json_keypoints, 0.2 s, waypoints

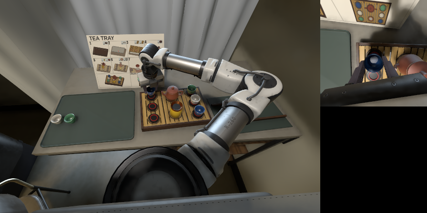R 712 16 102, 14 4 -99, 32 -95 0, 47. Base. Camera 242 -5 606, 58 -4 -82, -6 -100 0
{"arm": {"points": [695.4, 10.3, 220.7, 701.3, 47.2, 101.8, 722.5, -16.1, 102.0]}, "base": [0.0, 0.0, 0.000]}

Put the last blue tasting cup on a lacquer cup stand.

{"arm": {"points": [695.3, 10.2, 218.1, 701.9, 45.5, 99.3, 721.9, -14.6, 99.5]}, "base": [0.0, -0.1, 0.000]}
